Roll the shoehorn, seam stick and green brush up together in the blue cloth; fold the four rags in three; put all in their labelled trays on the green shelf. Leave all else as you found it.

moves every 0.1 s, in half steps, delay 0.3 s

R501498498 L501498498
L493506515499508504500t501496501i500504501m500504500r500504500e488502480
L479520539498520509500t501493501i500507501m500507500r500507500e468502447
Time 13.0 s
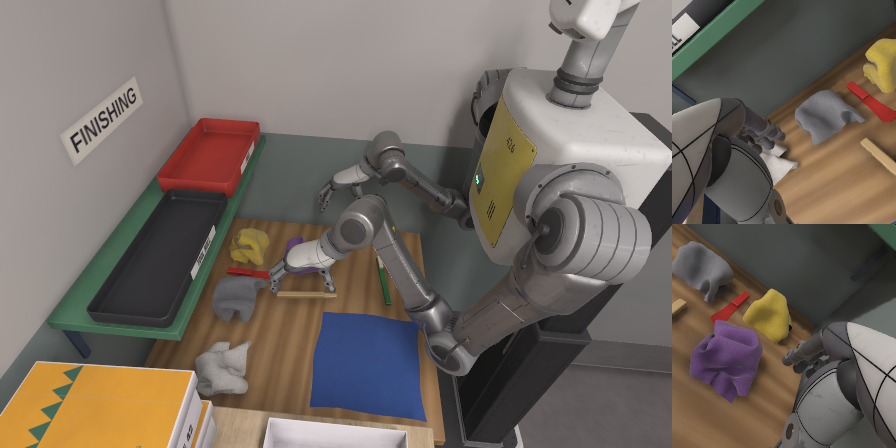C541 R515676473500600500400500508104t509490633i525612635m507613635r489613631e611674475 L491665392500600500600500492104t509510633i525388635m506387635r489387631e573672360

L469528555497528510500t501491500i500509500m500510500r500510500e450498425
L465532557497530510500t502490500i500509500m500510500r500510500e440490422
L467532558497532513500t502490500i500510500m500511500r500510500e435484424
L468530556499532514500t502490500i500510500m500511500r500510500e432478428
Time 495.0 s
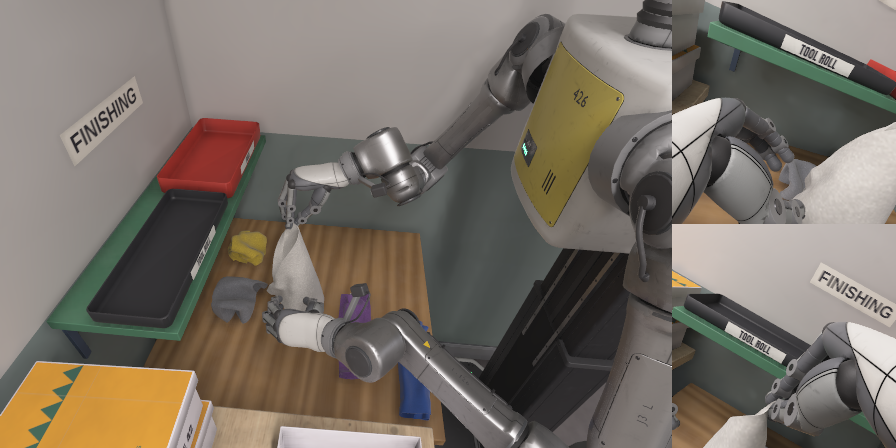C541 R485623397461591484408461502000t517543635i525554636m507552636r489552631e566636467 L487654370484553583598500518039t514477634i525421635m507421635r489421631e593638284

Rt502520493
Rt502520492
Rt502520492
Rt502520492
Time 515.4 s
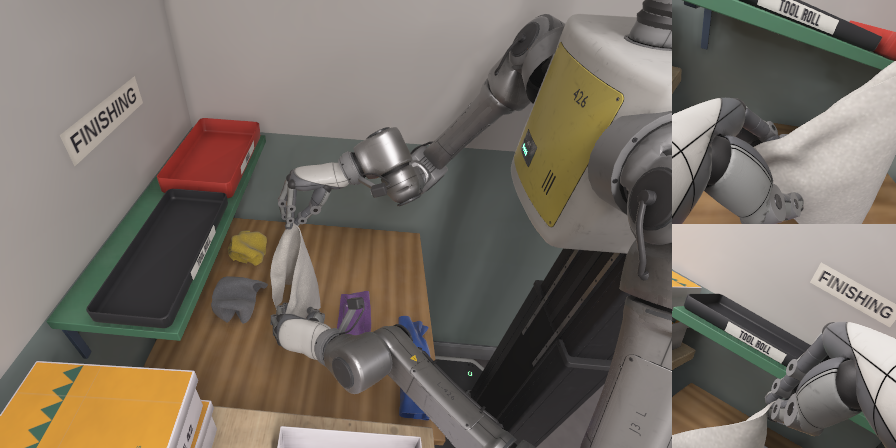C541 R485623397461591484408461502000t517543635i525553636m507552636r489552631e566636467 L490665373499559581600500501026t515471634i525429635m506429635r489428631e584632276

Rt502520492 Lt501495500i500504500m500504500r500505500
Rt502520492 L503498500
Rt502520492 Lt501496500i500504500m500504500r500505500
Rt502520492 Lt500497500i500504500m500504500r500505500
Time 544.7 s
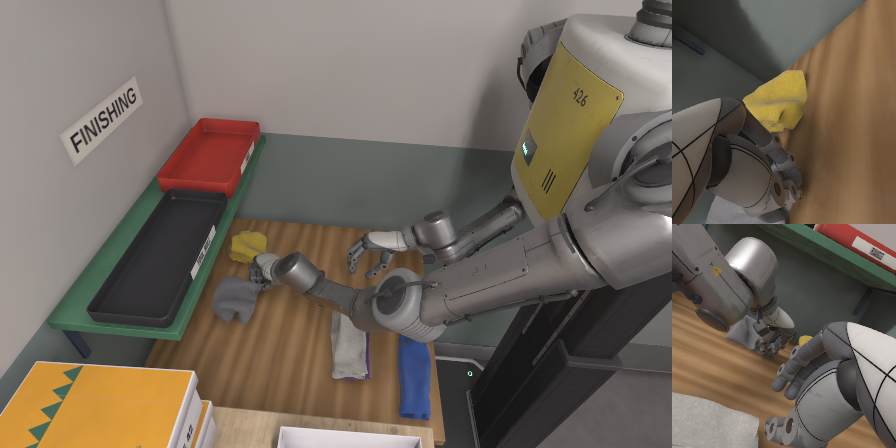C541 R527688422461591487409465522026t515530634i525572635m507572635r489572631e647639461 L459709427466594502548520414000t517461635i526444636m506445636r489443631e539625348

Lt502479493i497511496m499508496
Lt503477492i497511496m499509496
Lt503478492
Lt503478492
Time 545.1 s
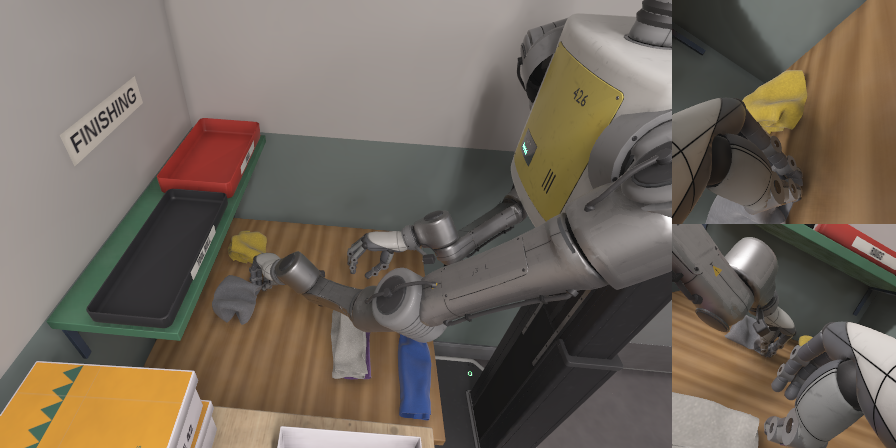C541 R527688422461591487409465522026t515530634i525572635m507572635r489572631e647639461 L459709427466594502548520414000t517461635i525447635m507445637r489448631e539625348

Lt503478492
Lt503478492
Lt503478492
Lt503478492
Lt503478492
Lt503478492
Lt503478492
Lt503478492
Lt503478492
Lt503478492
L501496496t503478492
Lt503478492
Lt503478492
Lt503478492
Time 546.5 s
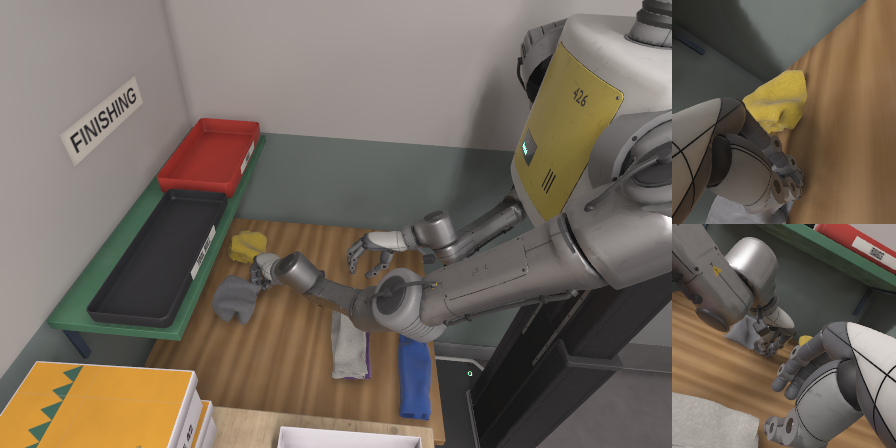C541 R527688422461591487409465522026t515530634i525572635m507572635r489572631e647639461 L459709427466594502548520414000t517459635i526447635m507446637r489449631e539625348

Lt503478492
L504488498t503478492
L508472496500498500500t503478492
L512460494503494500500t502478492
L516456492503494500500t502478492e477490446
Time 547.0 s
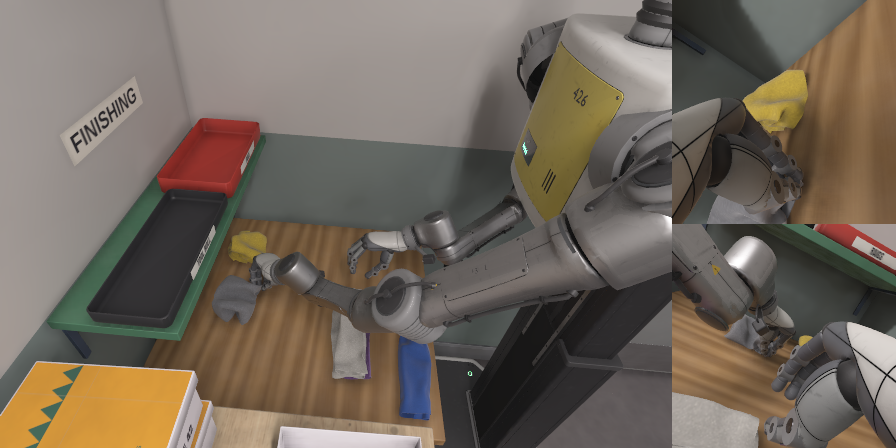C541 R527688422461591487409465522026t515530634i525572635m507572635r489572631e647639461 L459709427466594503548520414000t517459635i526447635m507446637r489449631e539625348

L517454491503494500500t503478492
L516454490t503478492
L517454491501496498500t503478492
L519452489503494500500t503478492
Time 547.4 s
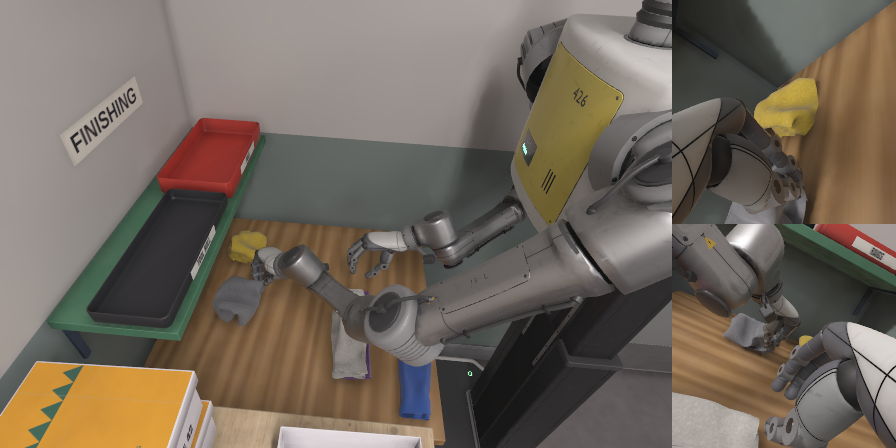C541 R527688422461591487409465522026t515530634i525572635m507572635r489572631e647639461 L462701426466594502551521416000t517459635i526447635m507446637r489449631e535624338

L520450488504492501500t503478492
L520448488507490501500t502478492
L520444485508488499500t502478492e500498464
L521442483510486500500t502478492e501498463
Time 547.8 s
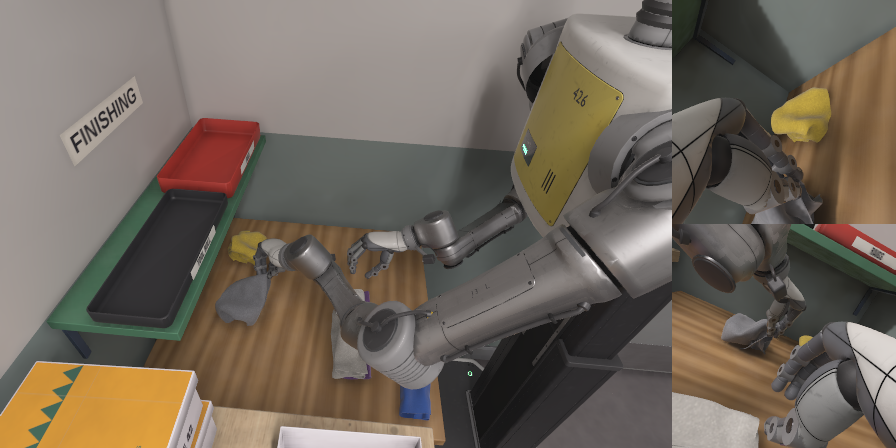C541 R527688422461591487409465522026t515530634i525572635m507572635r489572631e647639461 L465691424466594503554522419000t517459635i526447635m507446637r489449631e532622328

L522440482510486500500t502478492e507502465
L523440480509486502500t502478492e510506467
L523440480509486502500t502478492
L523440480510486500500t502478492
